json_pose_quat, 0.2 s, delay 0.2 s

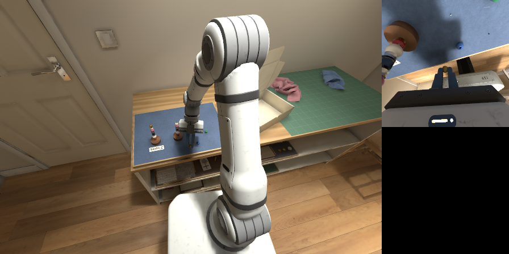R 384 113 854, -49 9 -87, -18 -98 0, 11. Camera 0 143 1456, 63 -6 -77, -9 -100 0
{"arm": {"position": [0.384, 0.113, 0.854], "rotation": [0.024, -0.962, 0.085, 0.258], "gripper": 0.011}}

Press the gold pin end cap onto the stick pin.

{"arm": {"position": [0.419, 0.134, 0.925], "rotation": [0.024, -0.962, 0.085, 0.259], "gripper": 0.000}}
